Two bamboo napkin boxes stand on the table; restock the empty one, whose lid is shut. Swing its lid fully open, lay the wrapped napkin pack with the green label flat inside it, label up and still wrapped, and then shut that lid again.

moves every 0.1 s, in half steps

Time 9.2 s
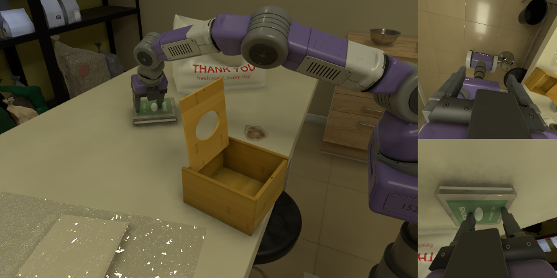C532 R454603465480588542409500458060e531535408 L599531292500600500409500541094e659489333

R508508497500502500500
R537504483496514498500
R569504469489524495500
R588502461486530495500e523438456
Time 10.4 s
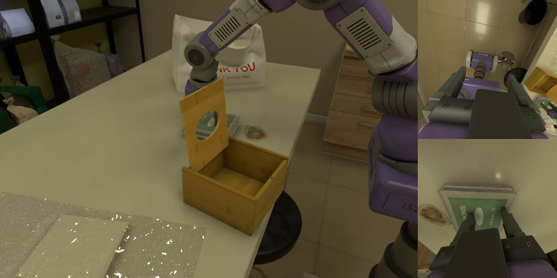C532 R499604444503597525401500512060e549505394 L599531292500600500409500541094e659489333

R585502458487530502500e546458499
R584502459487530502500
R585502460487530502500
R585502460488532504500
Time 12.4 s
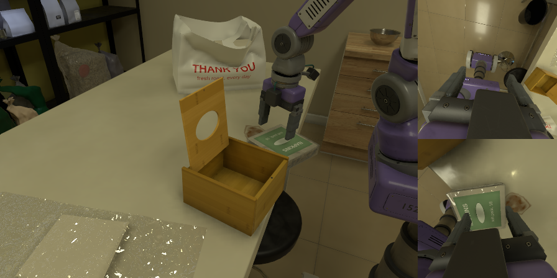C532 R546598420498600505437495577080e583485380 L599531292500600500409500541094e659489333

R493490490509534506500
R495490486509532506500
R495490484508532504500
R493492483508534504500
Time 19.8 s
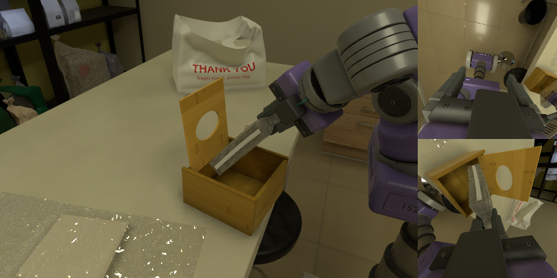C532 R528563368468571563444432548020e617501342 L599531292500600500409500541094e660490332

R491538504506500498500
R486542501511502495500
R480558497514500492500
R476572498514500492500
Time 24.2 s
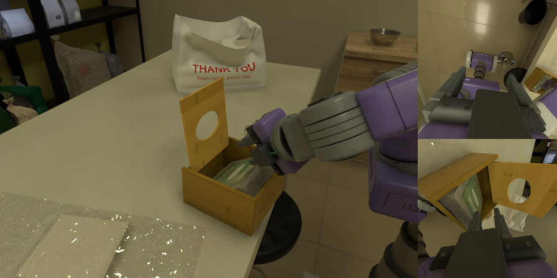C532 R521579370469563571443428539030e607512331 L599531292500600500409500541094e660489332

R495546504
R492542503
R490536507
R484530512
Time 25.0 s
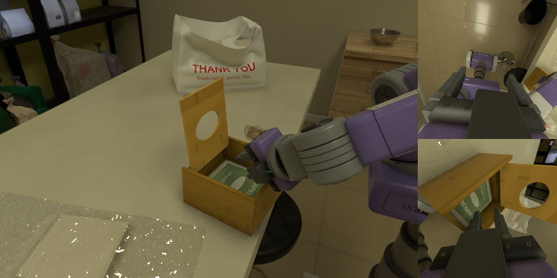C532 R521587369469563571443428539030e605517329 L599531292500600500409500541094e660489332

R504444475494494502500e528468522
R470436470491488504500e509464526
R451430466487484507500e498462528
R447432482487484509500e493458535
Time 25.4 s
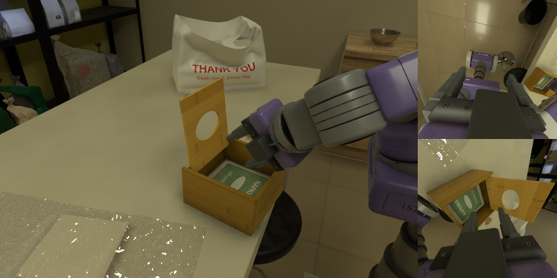C532 R516574363462566564442429539048e608509334 L599531292500600500409500541094e660489332

R451434501485482511500e493454542
R449438518483480510500e494450549
R444442528483480510500
R441444541485480511500
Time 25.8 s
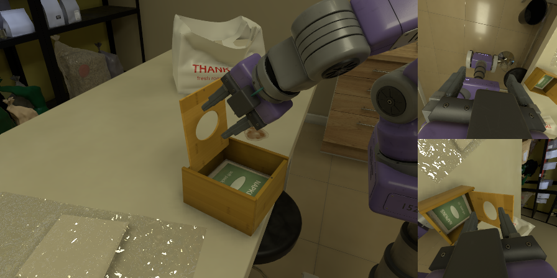C532 R503559367447570548442429540048e606498345 L599531292500600500409500541094e660489332

R442450547485482511500
R465470533490488507500
hold
R499498498
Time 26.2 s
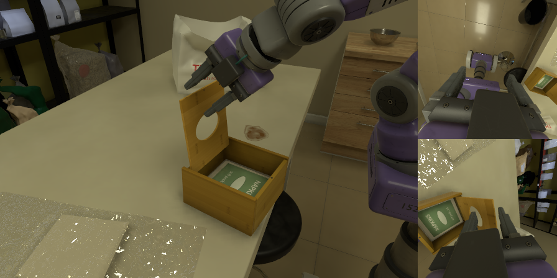C532 R497554373441571540441429540048e603492354 L599531292500600500409500541094e660489332

hold
R498502501
R490510507
R481520514
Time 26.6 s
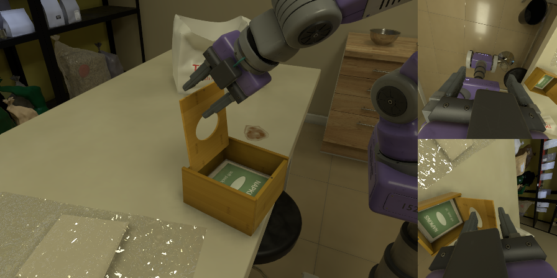C532 R496555373441571540442429540048e602492354 L599531292500600500409500541094e660489332

R476526515
R478526514
R489516508
R502508499
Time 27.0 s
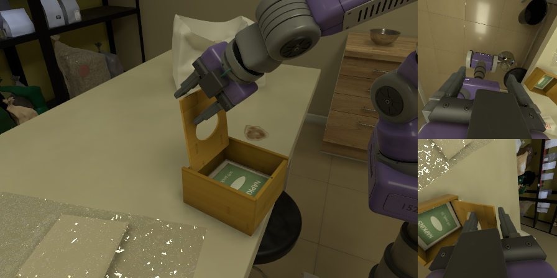C532 R492560376441571540442429539048e597493353 L599531292500600500409500541094e660489332

R518502487
R532502479
R542502472
R543504471
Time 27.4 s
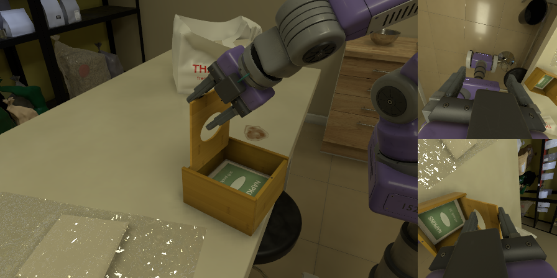C532 R499560371441570540442429539048e603493351 L599531292500600500409500541094e660489332

R535510477
R525516484
R531516478
R543514471
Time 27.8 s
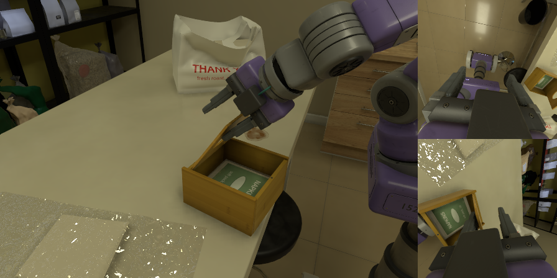C532 R506563366441570540442429540048e609495349 L599531292500600500409500541094e660489332

R551516465
R551526465
R545538470
R537548476
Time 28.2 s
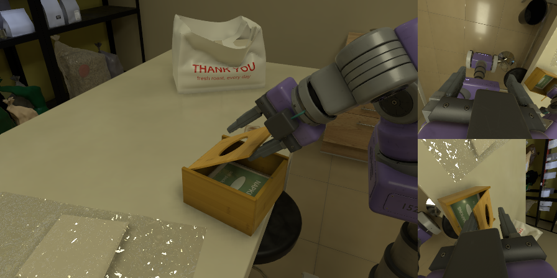C532 R515568360441570540442429539048e619498346 L599531292500600500409500541094e660489332

R530552480
R524552485
R521550488
R516542488
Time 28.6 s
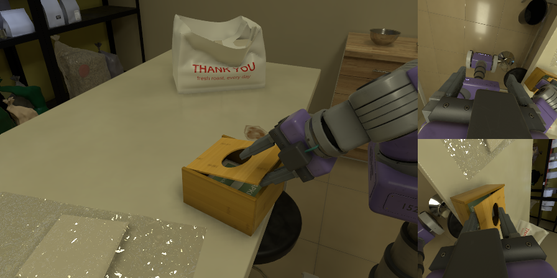C532 R521579356441570540442429539048e622504341 L599531292500600500409500541094e660489332

R513528491
R511516492
R516506488499500498500
R519500486
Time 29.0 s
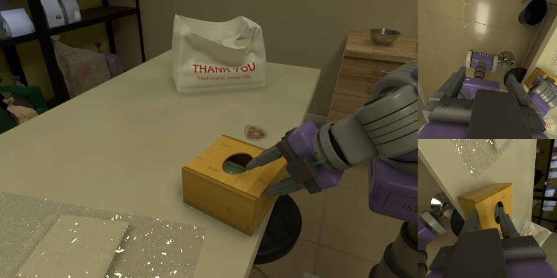C532 R525584354442571540441429540048e623506339 L599531292500600500409500541094e660489332

R515498489
Re499490508
R502500499500500500540e489484513
R513492493500500500540e503486515
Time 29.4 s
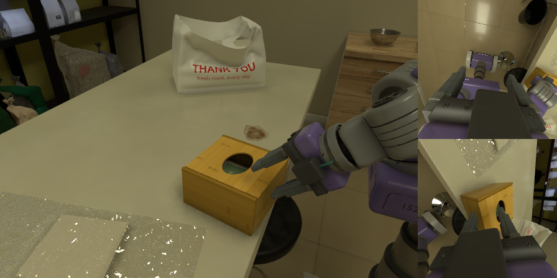C532 R526583353442571540441429540048e624504341 L599531292500600500409500541094e660489332

R527482483500500500540
R540460473500500500540
R543442471500500500530
R543430471e537476547
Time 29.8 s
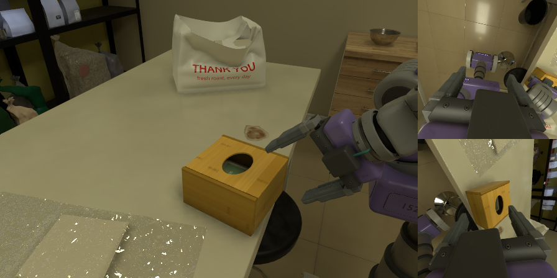C532 R535574347441571539441429540094e631501347 L599531292500600500409500541094e660489332

R542428472e526472553
R527452483e513480535
R510482493
hold
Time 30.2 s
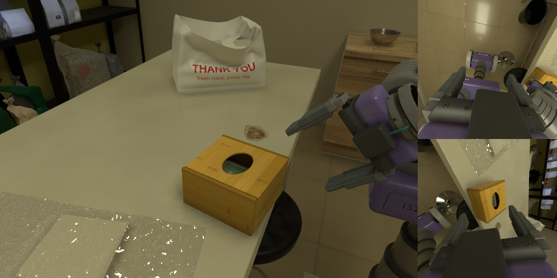C532 R540565344441571539441429540094e635497354 L599531292500600500409500541094e660489332

hold
hold
hold
hold
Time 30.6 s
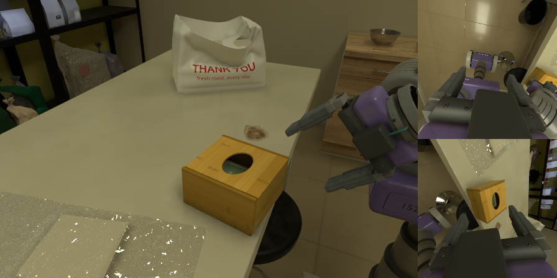C532 R539565344442571540442429540094e635497354 L599531292500600500409500541094e660489332

hold
hold
hold
hold
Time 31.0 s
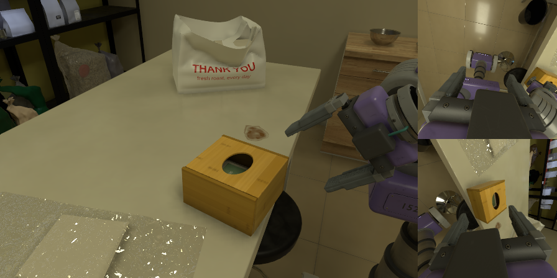C532 R539565344442571540442429540094e635497354 L599531292500600500409500541094e660489332

hold
hold
hold
hold
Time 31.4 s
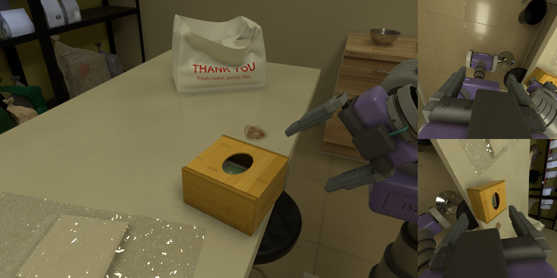C532 R539565344442571540442429540094e635497354 L599531292500600500409500541094e660489332

done
